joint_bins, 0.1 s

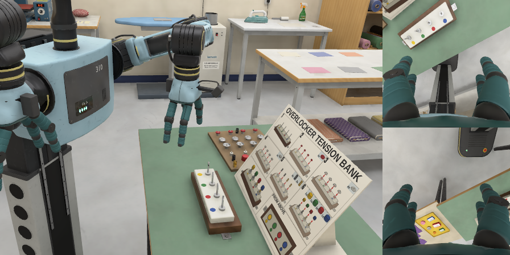R joints 47 129 -18 123 -49 102 106, 262 -398 348, 0 0 -100, 0 100 0, 112, tips 19 -66 131, 19 66 131, -19 66 131, -19 -66 131. L joints 111 12 -88 89 -70 97 -11, 413 -29 276, 0 0 -100, 0 -100 0, 112, tips 19 66 131, 19 -66 131, -19 -66 131, -19 66 131. Torso joints 728. Base. Camera 685 -766 660, -29 85 -44, 94 35 5

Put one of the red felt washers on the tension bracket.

128 128 128 128 128 128 128 255 128 128 128 128 128 128 128 128 128 128 128 128 128 128 128 128 128 128 128 255 128 128 128 128 128 128 128 128 128 128 128 128 128 140 128 132
